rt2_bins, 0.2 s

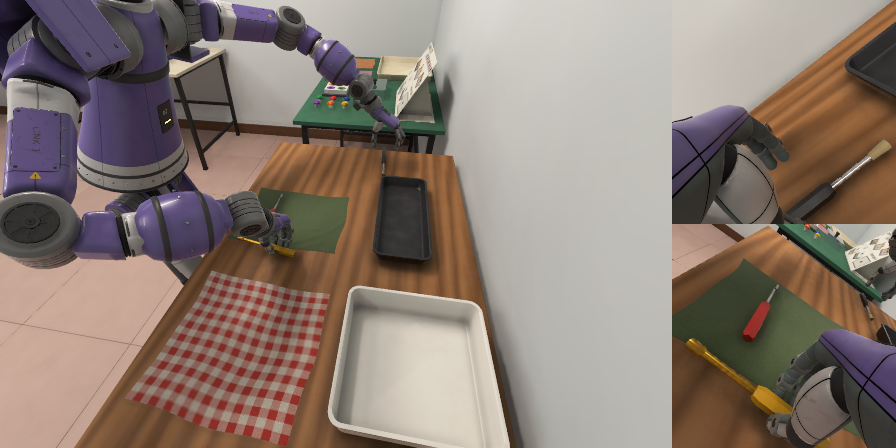R 348 -158 826, 0 0 -100, 12 99 0, 12, tips 17 35 124, 23 62 125, 3 62 125, -13 60 121. L 600 377 866, 0 0 -100, -100 7 0, 63, tips 15 -8 124, 21 -86 126, 4 -86 126, -12 -86 122. Base. Camera 604 -685 1395, -13 74 -66, 98 17 0

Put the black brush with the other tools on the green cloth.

0 128 132 151 128 128 117 255 128 128 128 128 128 128 128 128 128 128 128 128 128 128 128 128 128 128 87 128 128 128 128 128 128 128 128 128 128 128 128 128 128 128
